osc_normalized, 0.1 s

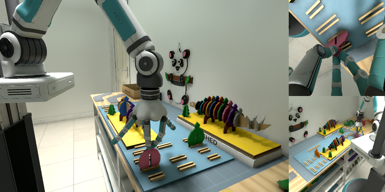R 508 -214 110, 0 0 -100, 28 -96 0, 5, tips 0 -11 147, 113 -37 129, 7 8 148, -7 8 149, -109 -35 133. Base. Camera 435 -670 371, 12 97 -22, 99 -13 -1

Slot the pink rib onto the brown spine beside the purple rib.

[0.000, 0.000, 0.002, 0.000, 0.000, 0.000, 0.99, 0.000, 0.047, -0.036, -0.019, 0.006, 0.016, -0.027, -0.033, -0.034, 0.028, -0.035, -0.034, 0.021, 0.006, 0.015, 0.000, 0.000, 0.000]
